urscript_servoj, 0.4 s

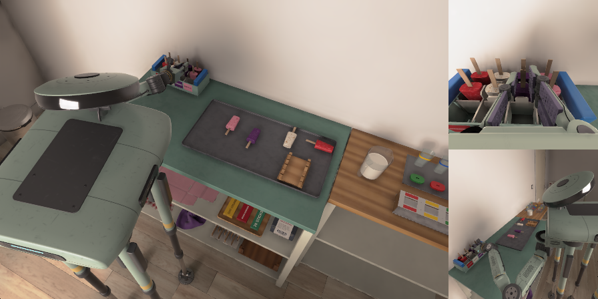R joints -70 81 85 124 -28 -47 119, 853 11 112, 94 -21 -27, -22 -98 0, 21. Torso joints 617. Base. Camera -385 -463 1124, 60 12 -79, 22 -98 2
servoj([-1.2275, 1.4206, 1.4773, 2.1604, -0.4811, -0.8208, 2.0841])
rq_move(210)
set_torso([0.617])
set_base([0.000, 0.000, 0.0000])

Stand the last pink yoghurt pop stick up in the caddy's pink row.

servoj([-1.2433, 1.4312, 1.4686, 2.1813, -0.4960, -0.8274, 2.0824])
set_base([0.000, 0.000, -0.0002])
